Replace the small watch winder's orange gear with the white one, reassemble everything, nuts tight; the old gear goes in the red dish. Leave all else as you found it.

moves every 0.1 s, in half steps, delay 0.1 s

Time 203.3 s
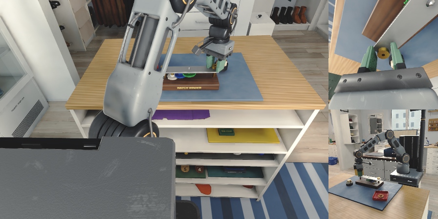C543 R546602422500600501423499564034e503519358

R500502500500378500500
R500504500500378500500
R500504500500378500500
R500502500500378500500
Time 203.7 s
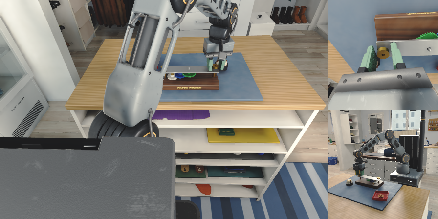C543 R546603422499600501405500469034e503519358

R500502500500380500500
R500502500500378500500
R500502500500386500480
R500502500500428500500
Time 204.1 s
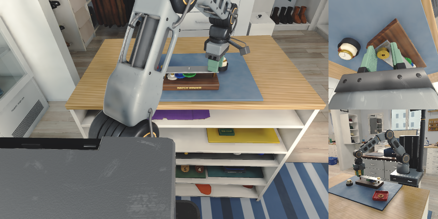C543 R546603422499600501454500411034e503519358

R500502500500474500500
hold
hold
hold
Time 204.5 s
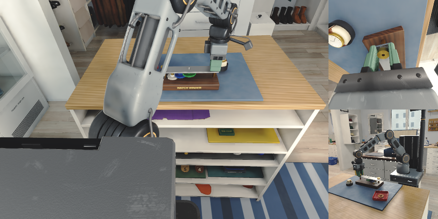C543 R546603422499600500485500401024e503519358

R500502500500508500500
R500502500500550500500
R500502500500594500500
R500502500500616500500
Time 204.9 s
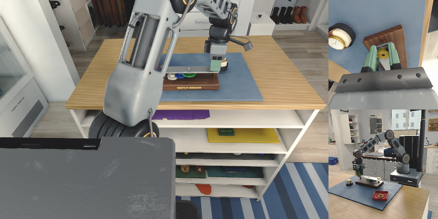C543 R546603422499600500470500405024e503519358

R500502500500622500500
R500502500499622498500
R500502500499622498500
R500502500500622500500
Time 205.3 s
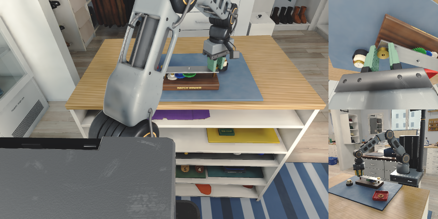C543 R546603422500600501408500462024e503519358

R500502500500622500500
R500502500500622500500
R500502500500622500500
R500502500500622500500
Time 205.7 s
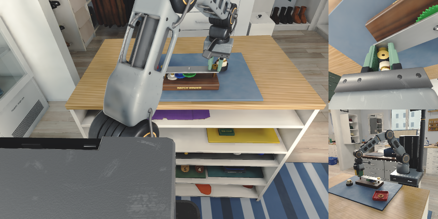C543 R546603422500600501412499548024e503519358

R500502500500622500500
R500502500500622500500
R500502500500622500500
R500502500500622500500
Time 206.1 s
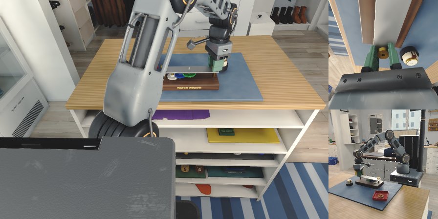C543 R546603422500600501483499598024e503519358

R500502500500622500500
R500502500500622500500
R500502500500622500500
R499502498498622501500
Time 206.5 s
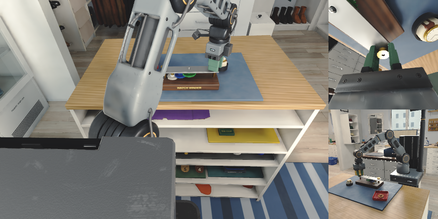C543 R546603422500600501566499575024e503519358

R499502498498622501500
R499502498500622500500
R499502498500614500510
R500502500500574500500
